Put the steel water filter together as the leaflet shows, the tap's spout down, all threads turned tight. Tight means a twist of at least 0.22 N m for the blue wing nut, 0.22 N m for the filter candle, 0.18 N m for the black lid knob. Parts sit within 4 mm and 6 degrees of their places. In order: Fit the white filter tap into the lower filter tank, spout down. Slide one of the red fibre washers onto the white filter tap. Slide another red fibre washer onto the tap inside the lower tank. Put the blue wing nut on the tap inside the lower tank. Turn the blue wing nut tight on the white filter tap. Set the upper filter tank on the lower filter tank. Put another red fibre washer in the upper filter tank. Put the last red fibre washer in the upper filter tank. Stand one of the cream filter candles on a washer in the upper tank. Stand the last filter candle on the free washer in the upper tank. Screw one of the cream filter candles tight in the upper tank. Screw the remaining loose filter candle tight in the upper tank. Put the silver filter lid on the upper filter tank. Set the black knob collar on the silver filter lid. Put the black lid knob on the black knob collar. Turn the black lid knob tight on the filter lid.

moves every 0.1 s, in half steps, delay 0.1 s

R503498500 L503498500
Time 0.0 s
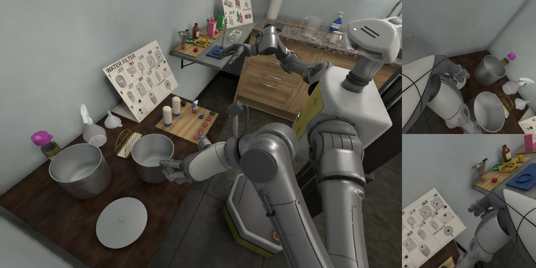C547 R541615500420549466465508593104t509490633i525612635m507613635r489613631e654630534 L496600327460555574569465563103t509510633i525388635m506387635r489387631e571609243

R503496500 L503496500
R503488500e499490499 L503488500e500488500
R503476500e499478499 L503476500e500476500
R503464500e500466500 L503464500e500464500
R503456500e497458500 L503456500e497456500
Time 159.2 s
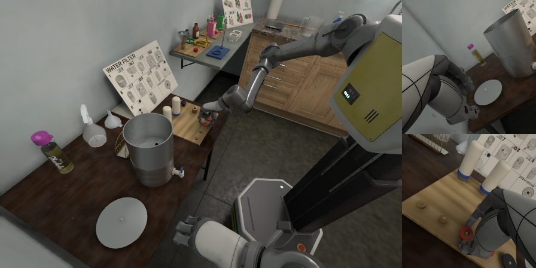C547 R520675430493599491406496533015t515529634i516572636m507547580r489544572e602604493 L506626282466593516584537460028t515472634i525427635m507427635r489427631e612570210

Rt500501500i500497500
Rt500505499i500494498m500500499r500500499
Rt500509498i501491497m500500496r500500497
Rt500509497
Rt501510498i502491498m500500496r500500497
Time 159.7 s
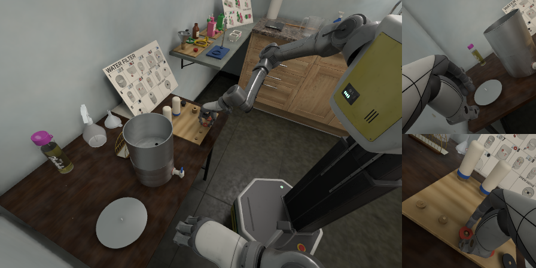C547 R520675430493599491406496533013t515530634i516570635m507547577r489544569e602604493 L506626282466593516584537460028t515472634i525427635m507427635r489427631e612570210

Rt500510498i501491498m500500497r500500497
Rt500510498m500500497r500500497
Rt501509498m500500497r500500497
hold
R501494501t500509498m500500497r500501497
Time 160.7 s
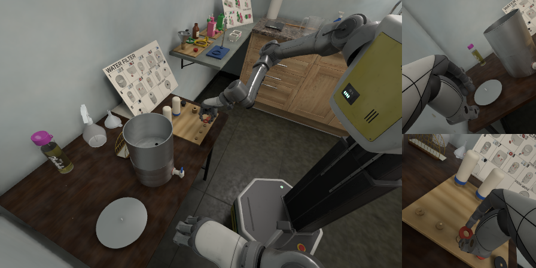C547 R519664429493599491406496533013t515530634i516570635m507548568r489545561e600600495 L506626282466593516584537460028t515472634i525427635m507427635r489426631e612570210

R459396444t500509498r500501499e423468478
R452396431500496497500t500509498e411472464
R448398426500496497500t500509498e409476455
R447402425500496497500t500509498e407476445
R446402423t500509498e407472439
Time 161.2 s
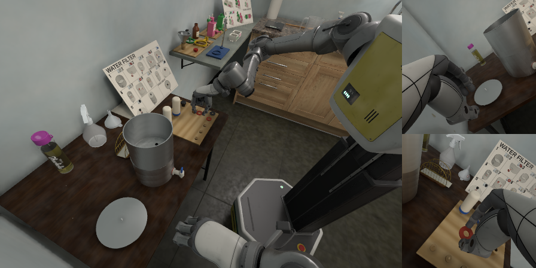C547 R506637412496599490405499530013t515530634i516570635m507548568r489546560e579593486 L506626282466593516584537460028t515472634i525427635m507427635r489427631e612570210

R446406423499498499500t500509498e409468433
R444406422499496499500t500509498e413462429
R444408422t500509498
R443416421500498500500t500509498
R439430415500498500500t500509498
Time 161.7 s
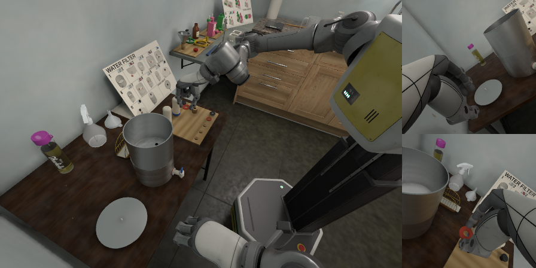C547 R489612388498599490404500528013t515530634i516570635m507548568r489546560e557583467 L506626282466593516584537460028t515472634i525427635m507427635r489427631e612570210

R435452408t500509498
R430472401500498500500t500509498e443468394
R426486397500498500500t500509498e451470388
R423494395499498501500t500509498e459472382
R431500407499498501500t500509498
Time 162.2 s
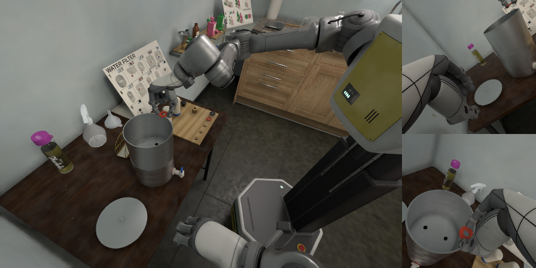C547 R472607364500600490404502526013t515530634i516570635m507548568r489546560e542575438 L506626281466593516584537460028t515472634i525427635m507427635r489427631e612570210

R446500426t499509498
R467500453t499509498
R486498482497500503500t499509498
R497500500t499509498
Rt499509498
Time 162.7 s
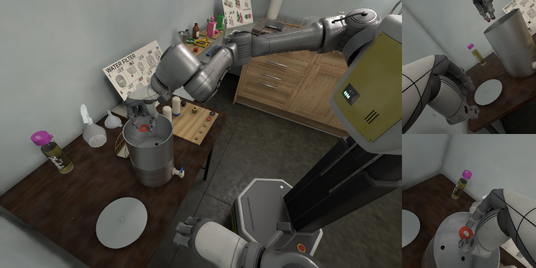C547 R464607352500599490403502526013t515530634i516570635m507548568r489546560e539572425 L506626282466593516584537460028t515472634i525427635m507427635r489427631e612570210

Rt499509498
Rt499509498
R503504503t499509498
R503530503t499509498
R502562504t499509498
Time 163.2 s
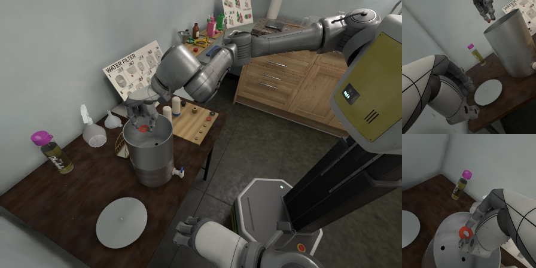C547 R464610352499599490403502526013t515530634i516570635m507548568r489546560e540573425 L506626281466593516584537460028t515472634i525427635m507427635r489427631e612570210

R500598503t499509498e514546491
R499616501t499509498e518552486
R500612497t499509498e517552478
R501592490t499509498e516542471
R499566489t499509498
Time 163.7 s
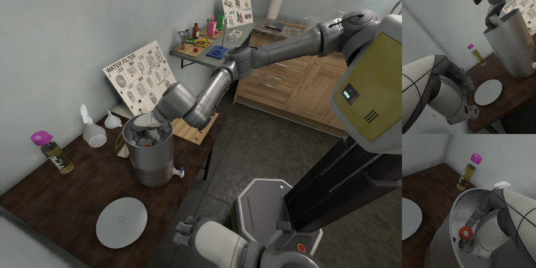C547 R463636351500599490403502526013t515530634i516570635m507548568r489546560e544585421 L506626282466593516584537460028t515472634i525427635m507427635r489427631e612570210

R498542490t499509498
R501526496t499509498i502491498
R503514500t499509498
R502506504t499509498
Rt499509498
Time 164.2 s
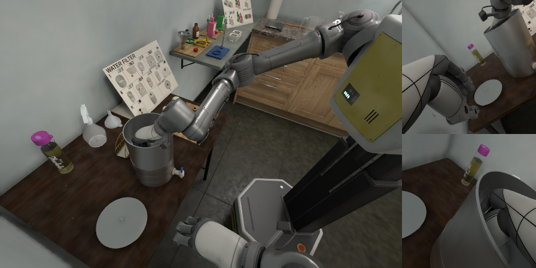C547 R462644350499599489403502526013t515530634i517570636m507548568r489546560e545589418 L506626282466593516584537460028t515472634i525427635m507427635r489426631e612570210

Rt499509498
Rt499510498
Rt499510498
Rt499509498
R503496503t499509498
Rt499509498
R503496503t499509498
Rt499509498
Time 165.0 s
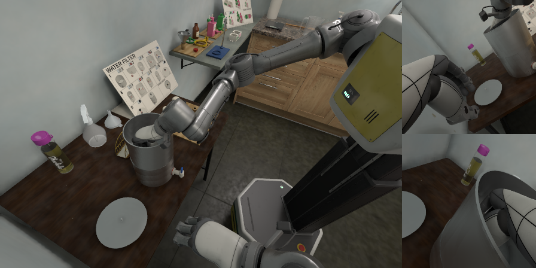C547 R462644350499599489403502526013t515530634i517570636m507548568r489546560e545589418 L506626282466593516584537460028t515472634i525427635m507427635r489426631e612570210

Rt499509498
Rt499509498
Rt499505499i500495499
Rt500501500i500499500
Rt500499500i500501500
hold
Rt500499500i500501500
Rt500499500i500501500
Rt499496500i500504500
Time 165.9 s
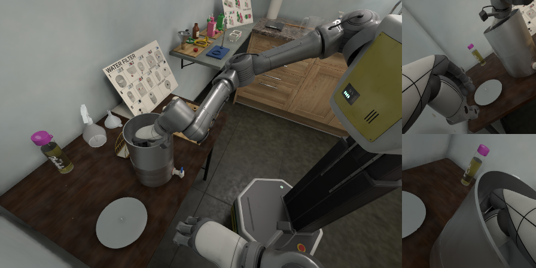C547 R462644350499599489403502526016t515528635i517572636m507548568r489546560e545589418 L506626282466593516584537460028t515472634i525427635m507427635r489426631e612570210

hold
Rt500498500m500499504r500499504
Rm500499506r500499506
Rm499500507r500499506
Rt500501500m499500507r500499506
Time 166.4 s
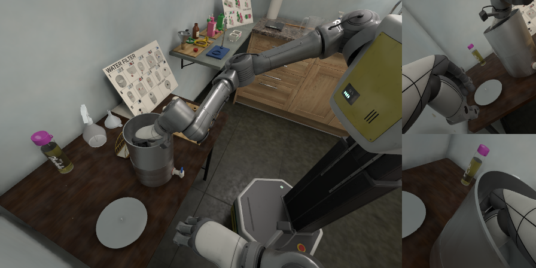C547 R462644350499599489403502526020t514525635i517576636m507547574r489545566e545589418 L506626282466593516584537460028t515472634i525427635m507427635r489427631e612570210

R503494503m499500506r500499505
R503486503m500500502r500499504
R503460508m500500502r500499502
R508424518m500500502
R508394521e482452529
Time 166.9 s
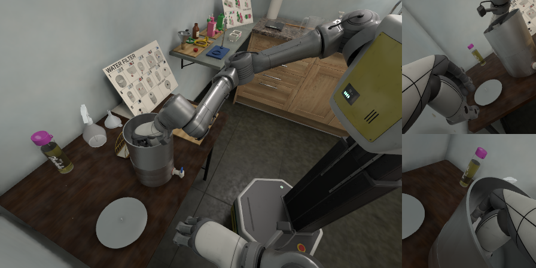C547 R463633352499599489403502526019t514526635i517576636m507547580r489543571e544586422 L506626281466593516584537460028t515472634i525427635m507427635r489427631e612570210

R506378514e477438519
R509378514e478442512
R521392525504500498500e484448523
R538422551507502498500i499499499
R557462579510502498500
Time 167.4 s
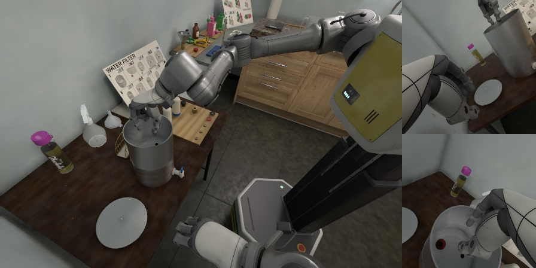C547 R467608358499600492403501526019t514526635i517576636m507547580r489543571e540573431 L506626281466593516584537460028t515472634i525427635m507427635r489427631e612570210

R571490603511502497500
R577500611511502497500
R580502611514504497500e533506598
R579502610514504497500e537500596
R579500610513504495500e542500593
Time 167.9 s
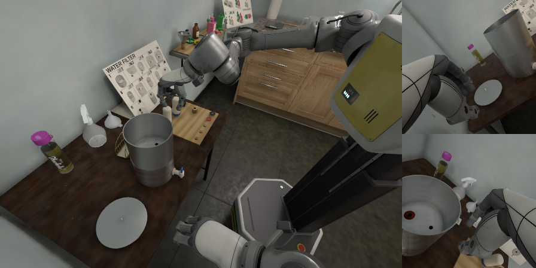C547 R486607386499600502404498529019t514526635i516575635m507547580r489543571e548576457 L506626282466593516584537460028t515472634i525427635m507427635r489427631e612570210

R580500611513504495500e547494591
R579504610514502497500e548468595
R576510607514502497500e552464591
R571530600513504495500e559484581
R563560588510504495500
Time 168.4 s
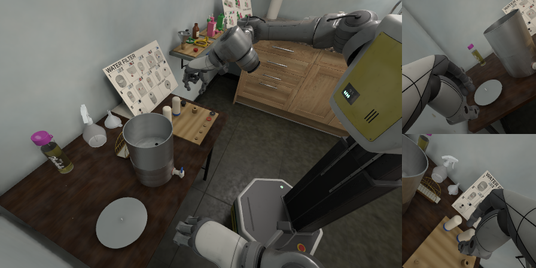C547 R505610413500599513405496531019t514526635i516575635m507547580r489543571e563572481 L506626282466593516584538460028t515472634i525427635m507427635r489427631e612570210

R554586577510502495500
R548600569508502497500
R547606564507502498500e560536535
R547608564508502500500e560532535
R547608562508502500500e558532528
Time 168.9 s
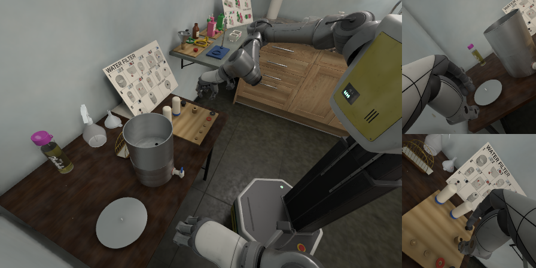C547 R518635432503598520405496532019t514526635i516575635m507547580r489543571e580580494 L506626282466593516584537460028t515472634i525427635m507427635r489426631e612570210

R544608559507502498500e562544521
R535600548506502500500
R523586529
R510558512
R503526503500500500500
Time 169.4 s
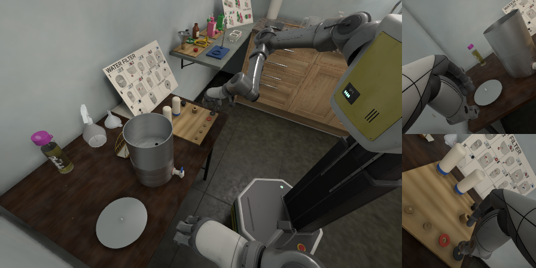C547 R525659442504597524406495533019t514526635i516575635m507547580r489543571e591590496 L506626282466593516584537460028t515472634i525427635m507427635r489427631e612570210

hold
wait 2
R501498501
hold
R500500500
hold
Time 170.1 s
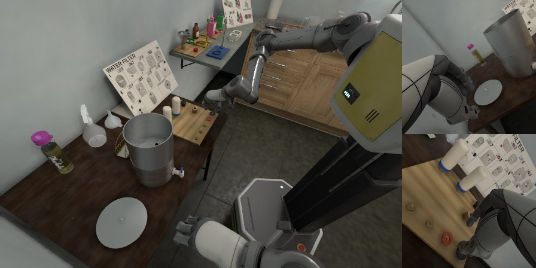C547 R525660442504597524406495533019t514526635i516575635m507547580r489543571e591590496 L506626282466593516584537460028t515472634i525427635m507427635r489427631e612570210

hold
hold
R503514500t500499499i500501500
R503532500
R501548501t500499500
R501554501e499524486
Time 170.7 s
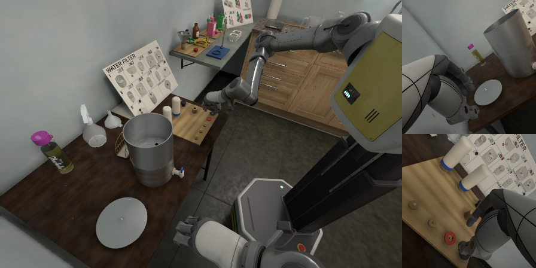C547 R525666442504597524406495533020t514525634i516576635m507547580r489543571e592594494 L506626282466593516584537460028t515472634i525427635m507427635r489427631e612570210

R503548500
R503534500
R503522500
R501512501
R501506501
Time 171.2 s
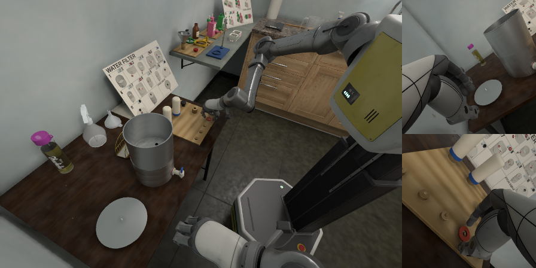C547 R525675441504597524406495533020t514525634i516576635m507547580r489543571e592598492 L506626282466593516584537460028t515472634i525427635m507427635r489426631e612570210

hold
R501500501
hold
Rt501502500
Rt501506500i500496500
hold
Rt501506500
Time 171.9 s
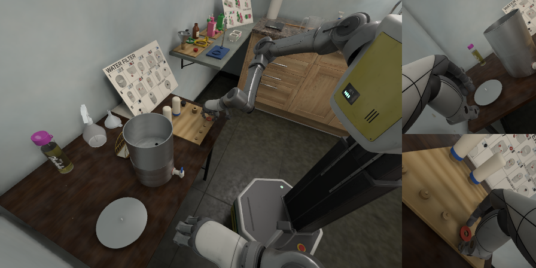C547 R525675441504597524406496533016t515528635i517574635m507547580r489543571e592598492 L506626282466593516584537460028t515472634i525427635m507427635r489427631e612570210

Rt501506500i500496500
hold
Rt501502499i500501500
Rt500506498i500497499m500500499r500500499
Rt501510497i501492498m500500496r500500497
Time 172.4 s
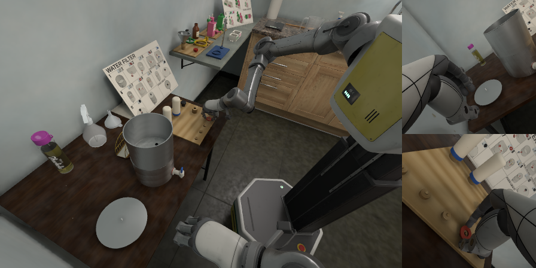C547 R525675441504597524406496533014t515530634i517573635m507547580r489543571e592598492 L506626282466593516584537460028t515472634i525427635m507427635r489426631e612570210

Rt501509498i501491498
Rt500508498m500500497r500500497
Rt500505499i500495499m500500497r500500497
Rt500503499i500497499m500500497r500500497
Rt500503499m500500497r500501498
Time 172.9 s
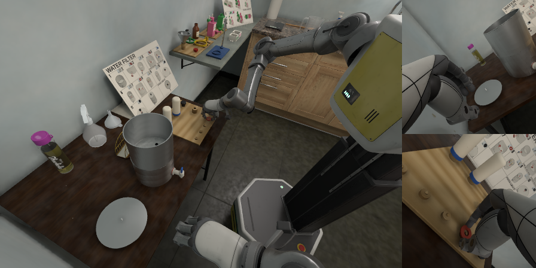C547 R525675441504597524406495533012t515531634i516572635m507547573r489544565e592598492 L506626282466593516584537460028t515472634i525427635m507427635r489427631e612570210

Rt500503499
hold
R501492501
R501480501
R500452500
R495426493e482466511
R479408473500498500500e462464498
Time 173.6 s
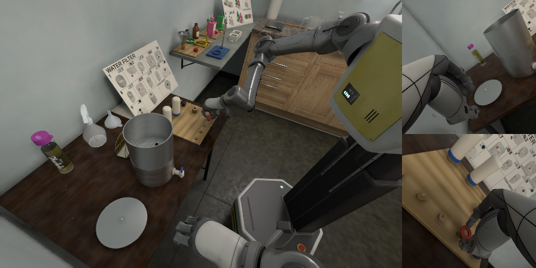C547 R525668441504597524406495533013t515531634i516572635m507547573r489544565e591594494 L506626282466593516584537460028t515472634i525427635m507427635r489426631e612570210

R464398451500496497500t500505499i501495499e444470481
R452398434500494497500t500505499i501494499r500501499e429474465
R447400430500494497500t500504499i501495499e422474455
R444404425500496497500t499503500i500496500e417474446
R444406422500496497500t499503500r500500501
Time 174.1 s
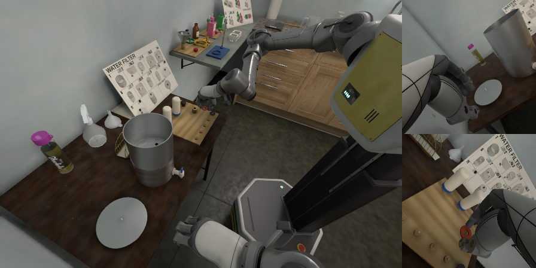C547 R514643427504597524405497530012t515531634i517572635m507547573r489545564e574586486 L506626282466593516584537460028t515472634i525427635m507427635r489427631e612570210

R443408423500496497500t499504499i500496499
R443410423500496497500t500505499
R441410422499496499500t500505499i501495499m500500501
R440412421499496499500t500505499e430454423
R440422418499496499500t499504499
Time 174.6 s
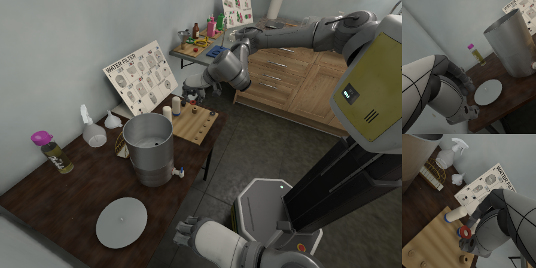C547 R498620406506597524403499526012t515531634i517572635m507547573r489545565e554578467 L506626282466593516584537460028t515472634i525427635m507427635r489427631e612570210

R435436414500496500500t499504500
R431458407500496500500t499505499
R428476404499496501500t499506499i500494498m500500499r500500499
R425490402499496501500t500507498i501493498e462474387
R425496402499496501500t500508498i501492498m500501498r500500498e469472383
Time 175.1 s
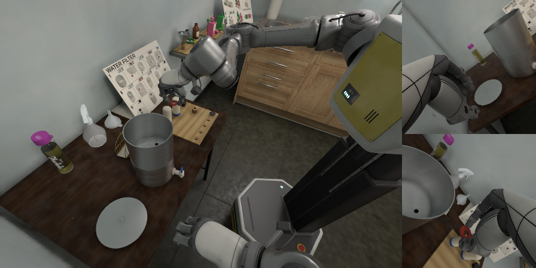C547 R479607381507597524403501523012t515531634i517571635m507547573r489545565e541569440 L506626281466593516584537460028t515472634i525427635m507427635r489427631e612570210

R435498417499496501500t500509498i501492498m500501497r500501498
R453500438t500508498r500501497
R476500470497498503500t500504499m500501497
R493500493t499495502i498506502m500499510r500497509
Rt500497502i499503502
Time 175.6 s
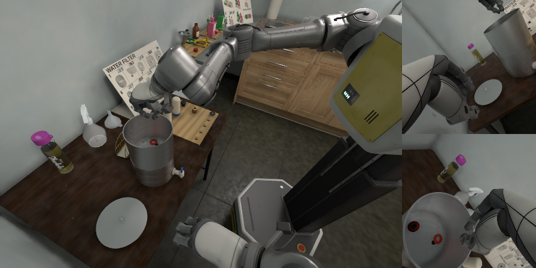C547 R466607364507597524402502521001t517540633i517565634m507548571r490545563e538565422 L506626281466593516584537460028t515472634i525427635m507427635r489427631e612570210

Rt500499502i499501502
Rt500504500i500497500
Rt501505500i501495500
Rt501505500i501495500
R503498503t501504500
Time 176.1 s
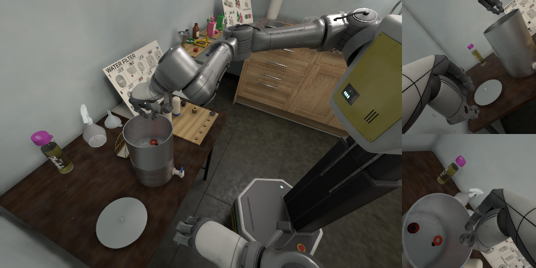C547 R466607365507597523402502521000t517541634i517564635m507547580r489543571e538566423 L506626281466593516584537460028t515472634i525427635m507427635r489427631e612570210

Rt501504500i500495500
Rt501504500
Rt501505500i500502501m500500502
Rt503516496i499531502m499503521r500499509
Rt508539483i502564493m497538552r498512539
